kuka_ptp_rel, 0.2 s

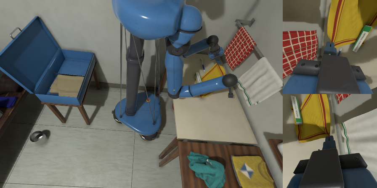R joints 9 8 127 39 -99 -92, 534 -150 532, 54 54 -64, 77 0 64, 2. L joints -26 12 127 -17 -102 -73, 534 61 526, 64 0 -77, -77 0 -64, 2. Torso joints 666. Base. Camera -111 -802 1215, 6 58 -81, 99 4 10

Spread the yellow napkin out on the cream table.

R: PTP_REL {A1 0.59, A2 -0.44, A3 1.07, A4 0.41, A5 0.72, A6 -0.96}
R: GRIP(0.0)
L: PTP_REL {A1 -0.98, A2 -0.42, A3 0.93, A4 -1.07, A5 1.00, A6 0.44}
L: GRIP(0.0)
